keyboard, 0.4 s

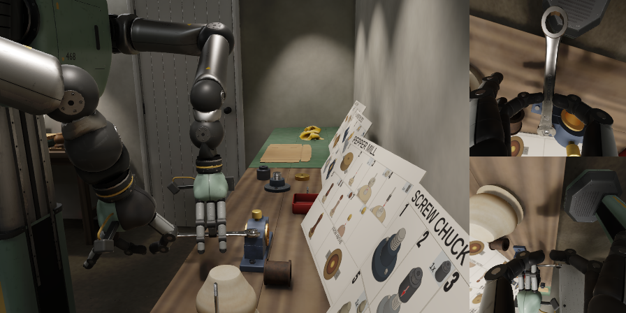R -163 297 620, 16 90 40, -98 12 13, 6, tips 0 -14 129, 23 102 129, 0 10 130, -23 101 131. L -63 356 824, 2 100 -6, 1 6 100, 11, tips 0 16 129, 23 -78 145, 0 -13 132, -23 -78 145. Base. Camera 435, -1 21 98, 100 4 0

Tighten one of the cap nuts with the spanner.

R> d4 f31 w80 i4 e1 l6 x2 ring 0 1 -1 L> x11
